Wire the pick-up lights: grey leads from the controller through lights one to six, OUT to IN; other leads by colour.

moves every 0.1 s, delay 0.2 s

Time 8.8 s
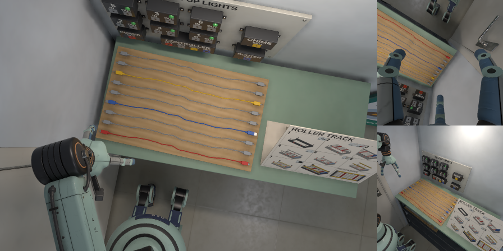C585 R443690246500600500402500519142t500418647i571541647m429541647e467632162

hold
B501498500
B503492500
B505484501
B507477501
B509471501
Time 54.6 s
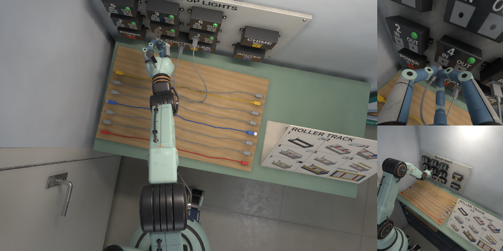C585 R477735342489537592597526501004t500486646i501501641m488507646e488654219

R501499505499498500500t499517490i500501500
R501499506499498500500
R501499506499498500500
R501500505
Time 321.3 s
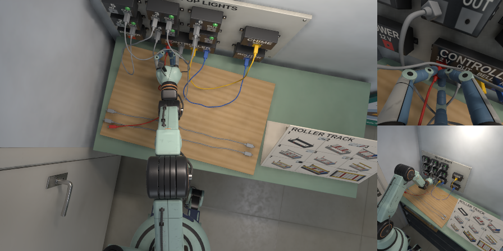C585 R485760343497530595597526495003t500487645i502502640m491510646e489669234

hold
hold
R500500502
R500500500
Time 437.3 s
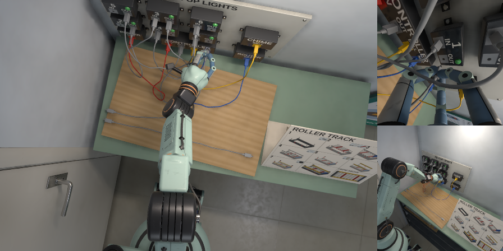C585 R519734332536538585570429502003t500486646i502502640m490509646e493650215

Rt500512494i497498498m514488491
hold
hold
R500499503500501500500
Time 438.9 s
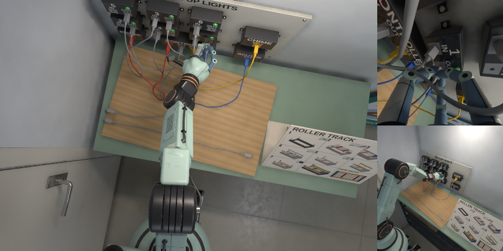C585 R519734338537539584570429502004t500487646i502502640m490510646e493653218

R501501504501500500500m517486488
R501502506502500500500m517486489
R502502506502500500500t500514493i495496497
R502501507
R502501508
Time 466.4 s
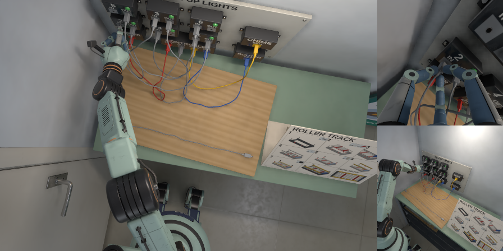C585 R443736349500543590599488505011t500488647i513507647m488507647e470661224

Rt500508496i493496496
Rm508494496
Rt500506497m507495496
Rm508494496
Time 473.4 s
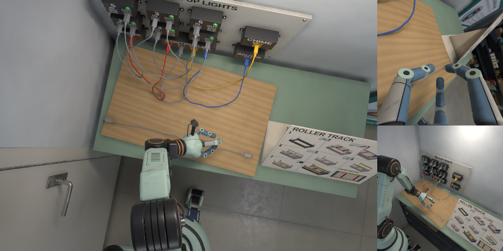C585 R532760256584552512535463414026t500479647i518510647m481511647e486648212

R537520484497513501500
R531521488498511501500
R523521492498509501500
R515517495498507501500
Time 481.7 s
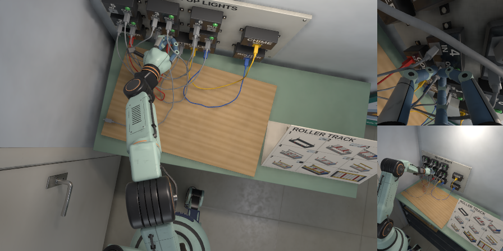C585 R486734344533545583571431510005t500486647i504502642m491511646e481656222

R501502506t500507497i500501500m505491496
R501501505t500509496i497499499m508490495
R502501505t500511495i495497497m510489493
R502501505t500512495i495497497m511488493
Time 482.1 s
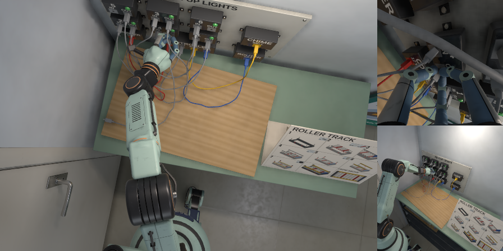C585 R487734346533545583571431509006t500486647i506503643m491511646e481657223

R501501505t500511495m510488494
R501501505i498499499m509489494
hold
Rt500509496i499500500m508489495
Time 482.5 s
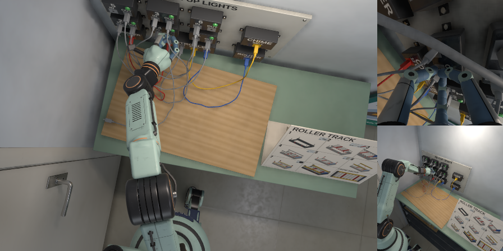C585 R487734346533545583572431509003t500487647i503501642m492511646e481658223

Ri500500501m507489495
hold
Rt500508497i501501500m506490496
R501500502t500507497i501501500m505490496
R500500501i502501501m504491497
R500500501t500507497i502501501
hold
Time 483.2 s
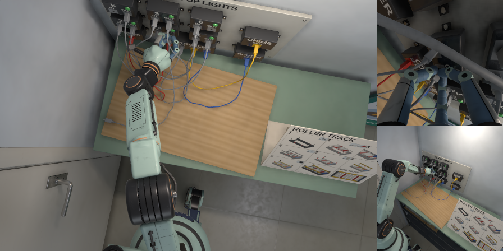C585 R487734346533545583572431509004t500487647i503502642m492511646e481658223

R500500501
Rt500506497
Rm505493497
Rt500503498i504502501m502495498
Rt500497499i509505503m496499500
Rt500493499i512507503m492501500
Rt500493500m491501501
Rt500494500i506504501m491500500
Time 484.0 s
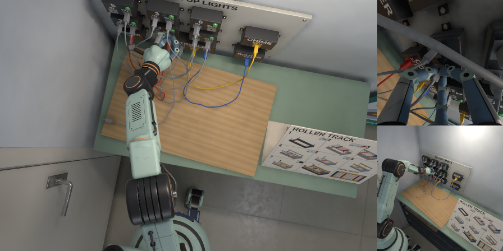C585 R487734346533545583572431509009t500485647i508504644m491511646e481657223

Ri505503502m496499501
Ri505503502m499499500
Rt500499501i505503502
Ri506503502
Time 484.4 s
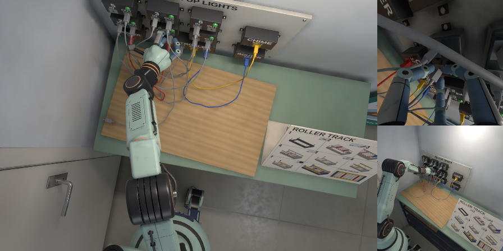C585 R487734346533545583571431509024t500478646i515509645m482511646e481657223

R500500500i506504502
R500501495501500499500i507504502
R499503489t500501500
R499504486501499499500i502501501
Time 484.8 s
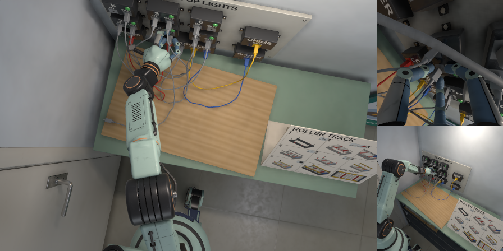C585 R486734346533545583571430509026t500477647i517510646m482511647e481657223

R499504487502499499500i498499500
R499503492t500501500
Ri497498499
hold
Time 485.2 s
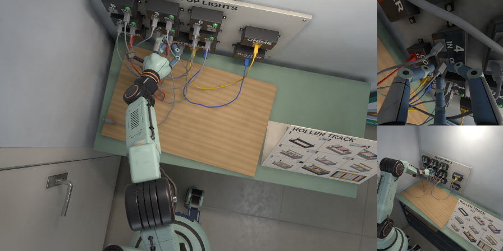C585 R486736340533542584570429508028t500478647i520512647m482511647e481655221

hold
hold
R501499501499500499500t500506500i496498500m504497500
R501498501498499498500
R501499501498499498500t500506500i496498500m504497500
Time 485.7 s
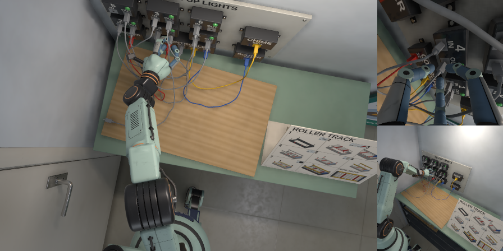C585 R486736340533542584570429508026t500479647i518510647m482511647e480655220

Rt500506500i496497500m505498500
Rt500506500i496497500m505498500
Rt500503500i496497500m505498500
Rt500500499i495498500m504497500
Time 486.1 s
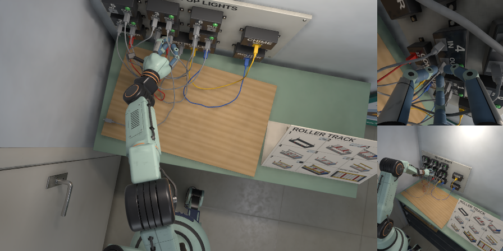C585 R486735341533543584569428510013t500487647i514508647m487508647e481655220

Rt500507497i493497497m507495496
Rt500509496i493497496m508495495
hold
hold
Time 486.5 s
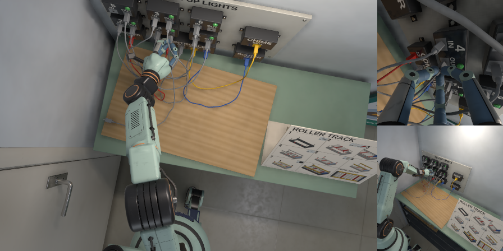C585 R486735340533543584569428510007t500488647i509505646m489506647e481655220

hold
R499499501
R498498502
R499499503
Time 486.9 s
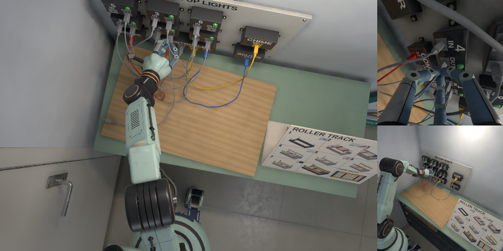C585 R486735340533543584569428510003t500491646i506504644m490507647e481655220

R500500504
R500500505
R500500506
R501500506
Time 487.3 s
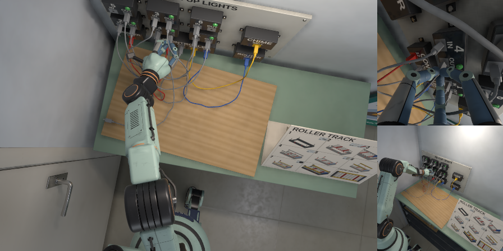C585 R486735341534544584569428510003t500491646i505504644m489506647e480655220

R501500507
hold
hold
hold
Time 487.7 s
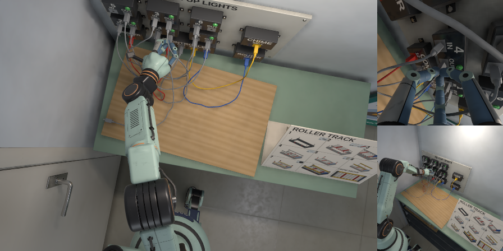C585 R486735341534544583569428510003t500491646i505504644m488506647e480655221

hold
hold
hold
hold
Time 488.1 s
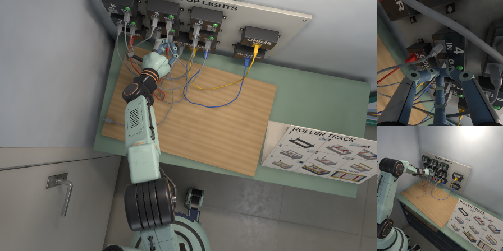C585 R486735341534544583569428510003t500491646i505504644m488506647e480655221

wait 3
R501500505
R501500507
R502499508
R502500507
R502500507
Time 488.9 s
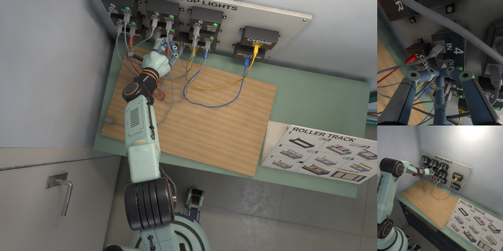C585 R486735342534544583569428510003t500491646i505504644m488506647e480656221

hold
hold
R501500502
R500500499
R500500498
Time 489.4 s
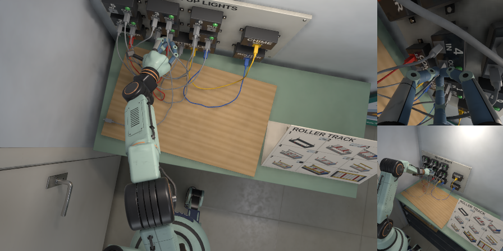C585 R486735342533544583569428510003t500491646i505504644m488506647e480656221

hold
Rt500507497i497497498m509494495
Ri496497498m510494495
Rt500508496m510494494
Rt500503497i500499499m506496496
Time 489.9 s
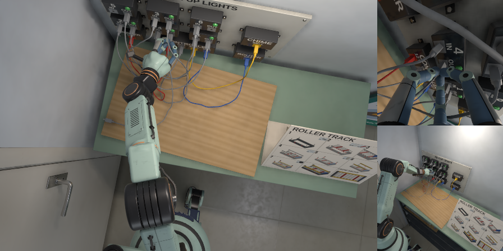C585 R486735342533543584569428510002t500491646i505504644m490507646e480655221

R500499500t500494499i508503501m497500499
R499498498t500489500i513506502m492504500
R497496493t500488501i512507503m490504501
R495493486t500492501
R493492481m496502500
R491491475m499501500
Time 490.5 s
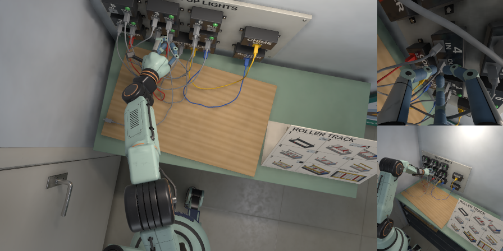C585 R486734341533543584569428510014t500484646i513507645m487508646e480654220

R490490470500499500500
R490488467500494501500t500501500
R490486465500489503500
R489485461499485504500
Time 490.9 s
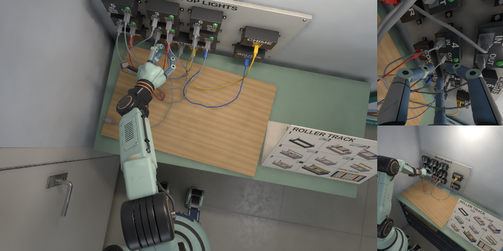C585 R482730330533543584569428510026t500478647i518511646m481511646e480648212

R487486458499483504500
R485489458498482504500
R484493460498482504500
R483498463498482504500
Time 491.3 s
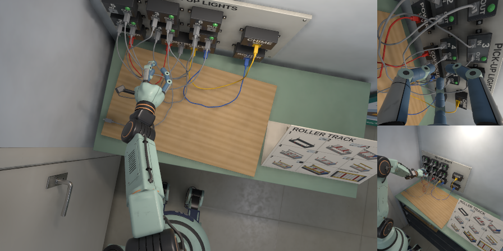C585 R476723314512544589568431525026t500479646i518511646m481511646e485638194

R481502466497482504500
R480508471497482504500
R479513475497482504500
R476518477496482503500
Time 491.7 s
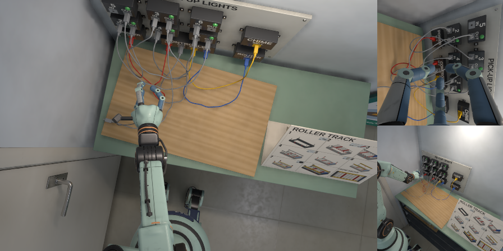C585 R467722297486547587563436544026t500479646i518511646m481511646e489634179

R475522480496482503500
R473528483496481503500
R471532486496481503500
R470535486496481503500
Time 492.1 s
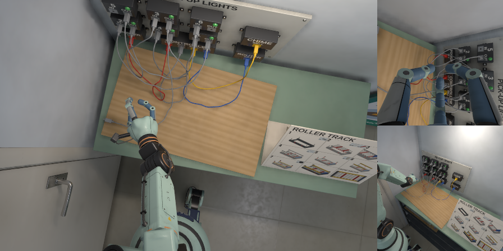C585 R456729286461549578552442563026t500479646i518511646m481511646e490634179

R470536487496481503500
R471538488496481502500
R474539491496482501500
R479541496496482501500
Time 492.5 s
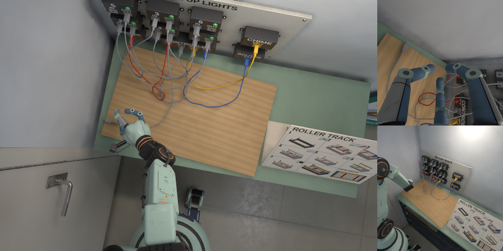C585 R445742280442551563537447577026t500479646i518511646m481511646e488638194

R484543499495482501500
R489541502495484501500
R492536503496486501500
R494529503498489500500
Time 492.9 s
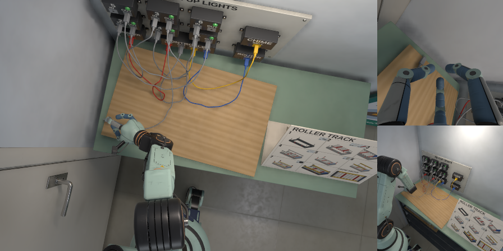C585 R433762275425554539512454588026t500479646i518511646m481511646e486649214

R496521502499492499500
R498511501499496500500
hold
R500501500
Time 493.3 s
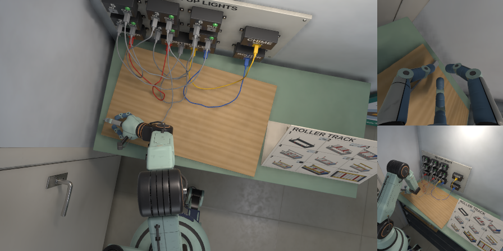C585 R430775276419555523497458591026t500479646i518511646m481511646e486661226

hold
R499501501
R493503503
R486507504
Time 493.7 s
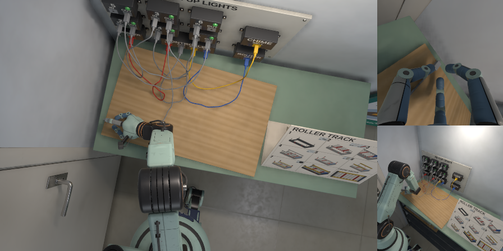C585 R430776276419554522496458591026t500479646i518511646m481511646e486662228

R485510505500499499500
R488511504
R492510503
R496508502
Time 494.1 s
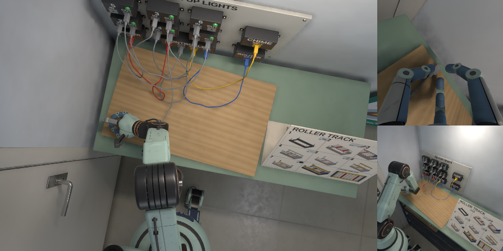C585 R425779277419555521496458591026t500479646i518511646m481511646e483664230

R499505500
hold
hold
Rt500498500m500499500
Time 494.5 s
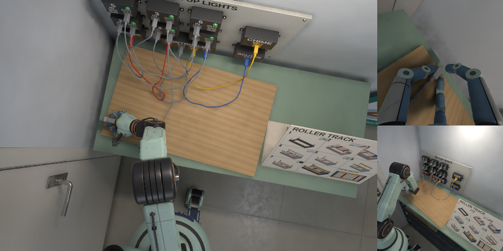C585 R423782278419555521495458591025t500480646i518511646m481511646e482667232

Rt500498501
Rt500497501
hold
hold
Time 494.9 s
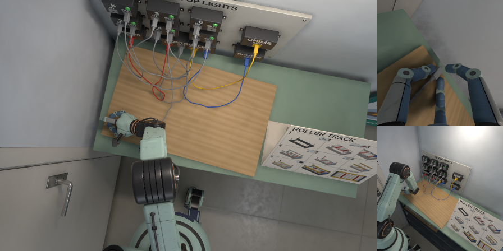C585 R423782278419555521495458591025t500480646i518511646m482511646e482667232

Rt500503501i496497500m503498500
hold
Rt500504500m504498500
Rt500505500i496498500m504498500
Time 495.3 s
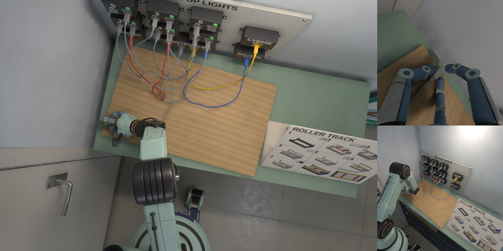C585 R423782278419555521495458591024t500481646i517510646m482510646e482667232

Ri496498500m504498500
Rt500502499i497498499m503498499
Rt500508495i490494494m511492493
Rt500514492i484491489m518488488
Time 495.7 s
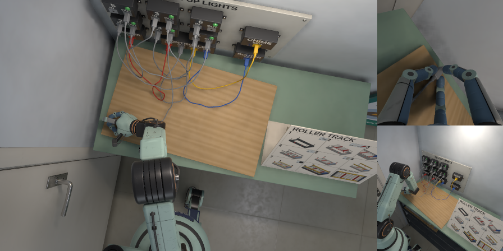C585 R423782278419555521495458591014t500485647i512507647m486510647e482667232

R500498500t500516491i483490488m519487487
R501494500t500516492i489494492m517485488
R503490499t500514493i494497496m515486489
R504487499t500510495i498499500m511487492
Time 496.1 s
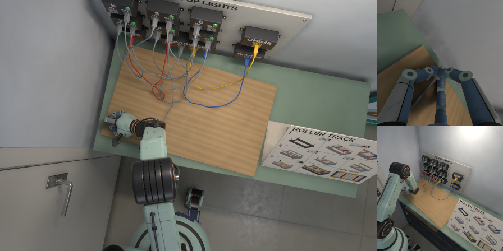C585 R423782278419555521495458591004t500487645i503501640m489510645e482667232

R503488499
R502493500
Rt500511495m510486492
hold
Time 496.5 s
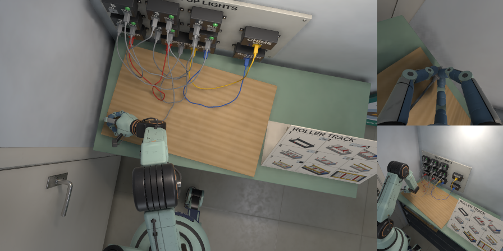C585 R424777278419555521495458591004t500487646i503502641m489510645e483663229

hold
hold
R505493500500501501500
R511485501500503502500t500512494i498500499m510485492
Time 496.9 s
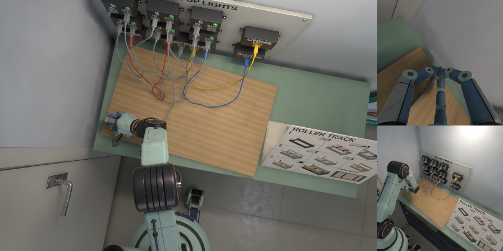C585 R424777278419555521495458591004t500486646i503501641m488509646e483663228

R511478504499507504500
R508474508498510507500
R506470513498513509500
R504468515497515510500m511484491
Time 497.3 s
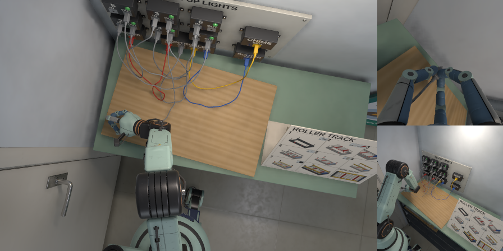C585 R428769279419552527504459591004t500486646i502501641m488509646e485659225

R504466516497515510500
R504467516498515510500t500513493m512483490
R504466517499515510500t500514493
R503465517499515510500t500514492
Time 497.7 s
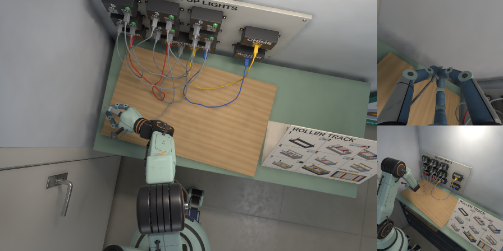C585 R430755287420542542529466589004t500486646i502501641m488508646e487653219

R503464517498516509500m513482489
R504462518498516509500t500515492i498499499
R504460521498516508500m514482488
R505461523498517508500t499515492i497499499m514481488
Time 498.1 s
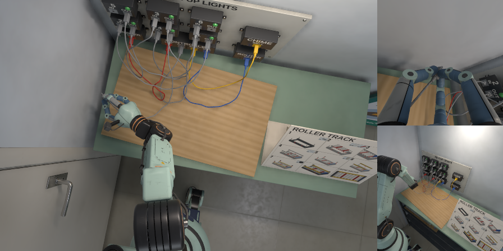C585 R432739295427532560554474580004t500487646i502501641m488508646e486647210

R505464525498517508500t499516491i496499498m515480487
R505467526497517507500t499517490i495498497m516480486
R505472527496517506500
R505476529496517506500t499517490i496498497
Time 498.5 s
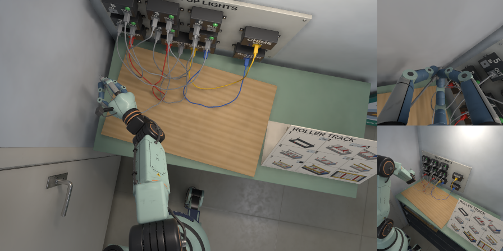C585 R434724305438527574572483567004t500487646i502501641m487508646e485642202

R505481530496517506500
R506485531496517506500t499516491i496499498m515480486
R506488534495517505500
R507490537494517505500
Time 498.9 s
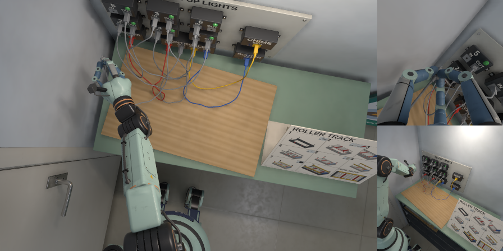C585 R437713318456527586588494547004t500487646i502501641m487508646e484641199

R507493539494517505500
R506496539495516505500t499517491i497499499m515479486
R504499534496514505500
R504502530496512504500
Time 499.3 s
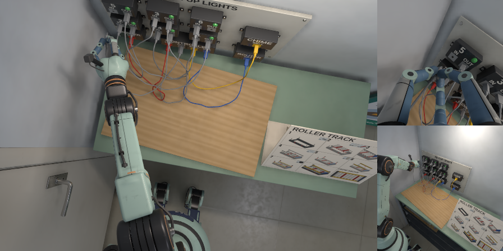C585 R441708336479533592598506520004t500487646i502501641m487508646e480644205

R504503523497510503500
R503503518498508503500
R502502509
R501501503t499517491i499500499
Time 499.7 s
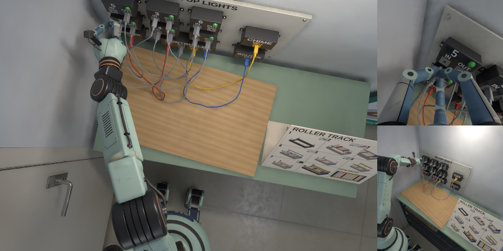C585 R443709348492537593599512503004t500486646i502501641m487508646e476650214

hold
Rt499517490
hold
hold
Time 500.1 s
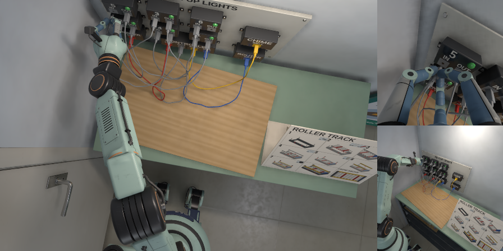C585 R444710349494537593599513501004t500486646i502501641m487508646e475652216

Rt499517491m516480486
Rt499517491i499500500
Rt499517491
R500500501500499500500t499517490
R501500501500497500500t499517490
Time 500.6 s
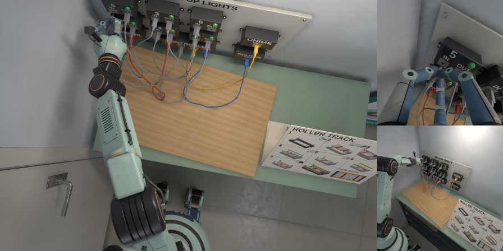C585 R444710349494537593599513501004t500487646i502501641m487508646e475652216

R502499502500495500500t499517490
R502499503500495500500t498517490i500499500
R502500503499496500500t498517491
R501500503499497500500t498517491
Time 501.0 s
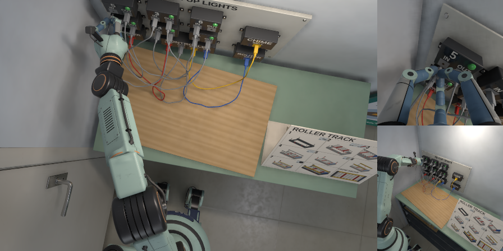C585 R444710350490537592599513505004t500487646i502501641m487508646e476652216

R501500504i490494492m520488487
R501500504
R500500503
R500500503t500514493i494496495m517488489
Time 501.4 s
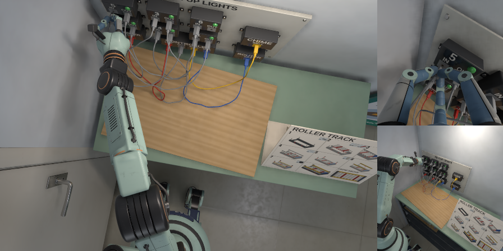C585 R444710351486538591599513509004t500487646i502501641m488508646e477652217

Rt500511495i496497498m514489492
Rt500512494i495497497m515489491
Rt500514493i493496496m517487490
Rt500516492i491495494m519486488
